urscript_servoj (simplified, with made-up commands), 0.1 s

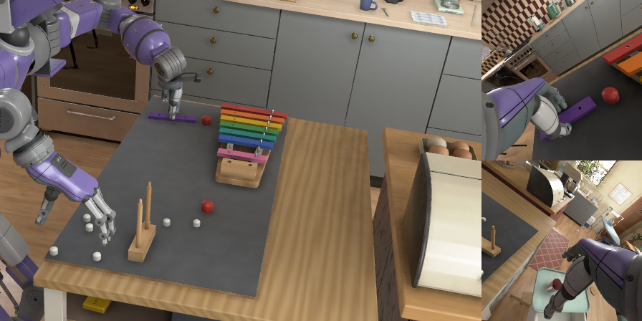R joints 20 70 47 120 78 -98 15, 388 -433 1097, 0 0 -100, 100 0 0, 96, tips 15 -12 123, 21 106 124, 4 106 125, -13 107 122. L joints 120 84 -109 121 57 -104 137, 362 459 910, 0 0 -100, 16 -99 0, 31, tips 15 -23 124, 24 -69 125, 7 -70 125, -10 -40 66. Torso joints 420. Base. Camera 723 -1346 1767, -7 88 -48, 98 14 12
right: servoj([0.3492, 1.2222, 0.8161, 2.0896, 1.3623, -1.7081, 0.2551])
right: rq_move(0)
right: set_thumb([0.015, -0.012, 0.123])
right: set_index([0.021, 0.106, 0.124])
right: set_middle([0.004, 0.106, 0.125])
right: set_ring([-0.013, 0.107, 0.122])
left: servoj([2.1023, 1.4746, -1.9054, 2.1146, 0.9930, -1.8146, 2.3858])
left: rq_move(173)
left: set_thumb([0.015, -0.023, 0.124])
left: set_index([0.024, -0.069, 0.125])
left: set_middle([0.007, -0.070, 0.125])
left: set_ring([-0.010, -0.040, 0.066])
set_torso([0.420])
set_base([0.000, 0.000, 0.0000])

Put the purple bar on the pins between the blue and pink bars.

left: servoj([2.0853, 1.4698, -1.9121, 2.1094, 0.9821, -1.7963, 2.3977])
left: rq_move(192)
left: set_thumb([0.015, -0.026, 0.125])
left: set_index([0.024, -0.064, 0.125])
left: set_middle([0.007, -0.065, 0.125])
left: set_ring([-0.010, -0.040, 0.065])
